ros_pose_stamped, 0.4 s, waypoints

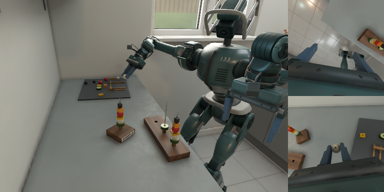R 478 -304 172, 71 1 -70, 1 -100 0, 26. L 512 381 232, 0 0 -100, 0 -100 0, 110. Base. Camera 989 547 508, -55 -72 -42, -80 59 3
right_pose: {position: {x: 0.4776, y: -0.3036, z: 0.1719}, orientation: {x: -0.922, y: -0.003, z: -0.387, w: 0.002}}
right_gripper: {position: 0.0259}
left_pose: {position: {x: 0.5123, y: 0.3807, z: 0.2322}, orientation: {x: -1.000, y: 0.000, z: -0.001, w: 0.000}}
left_gripper: {position: 0.1100}
base: {forward: 0.0000, left: 0.0000, turn_left: 0.000}

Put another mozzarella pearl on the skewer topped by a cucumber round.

right_pose: {position: {x: 0.4673, y: -0.1455, z: 0.1903}, orientation: {x: -0.907, y: -0.169, z: -0.380, w: 0.073}}
right_gripper: {position: 0.0242}
left_pose: {position: {x: 0.5124, y: 0.3807, z: 0.2323}, orientation: {x: -1.000, y: 0.000, z: -0.001, w: 0.000}}
base: {forward: -0.0001, left: 0.0000, turn_left: 0.000}
